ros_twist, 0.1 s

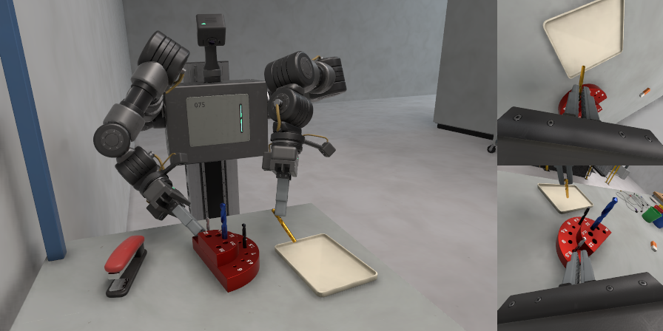R 642 -160 897, 68 51 -52, 72 -39 57, 5. L 699 3 939, 34 -24 -91, 81 -41 41, 7. Camera 1298 -228 1230, -92 26 -29, 28 96 -4

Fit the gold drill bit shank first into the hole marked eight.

right_twist: {linear: {x: 0.000, y: 0.000, z: 0.000}, angular: {x: 0.00, y: 0.00, z: 0.00}}
right_gripper: {position: 0.008}
left_twist: {linear: {x: -0.008, y: -0.048, z: 0.039}, angular: {x: -0.43, y: 0.39, z: 0.42}}
left_gripper: {position: 0.000}
